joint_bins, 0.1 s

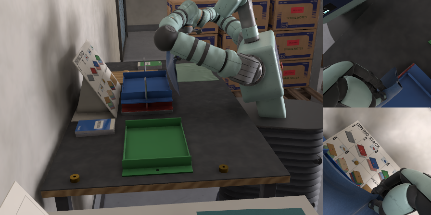R joints 111 80 -64 137 87 -78 93, 486 -99 1047, 31 15 -94, 86 39 34, 0, tips 12 39 102, 19 46 105, 4 48 104. L joints 122 47 -62 114 158 -130 -12, 414 59 1045, 64 29 -71, 65 29 71, 0, tips 14 -39 102, 19 -49 105, 4 -46 104. Torso joints 138. Base. Camera 44 1509 1444, 27 -88 -39, -96 -28 -3

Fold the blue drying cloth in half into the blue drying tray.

128 128 128 128 128 128 128 0 128 128 128 128 128 128 128 128 128 128 128 128 128 128 128 128 0 128 128 128 128 128 128 128 128 128 128 128 128 128
